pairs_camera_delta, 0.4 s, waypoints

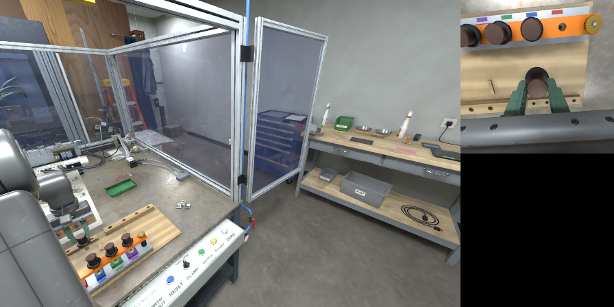R -540 298 624, 0 91 42, -67 31 -68, 29. Base. Camera 707, 0 -91 -42

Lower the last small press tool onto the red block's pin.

position x=+19 y=+35 z=-71 rotation rx=-0.2 ry=+0.0 rz=-0.1 grip=-10 | base forward=+0 left=+0 turn_left=+0.0
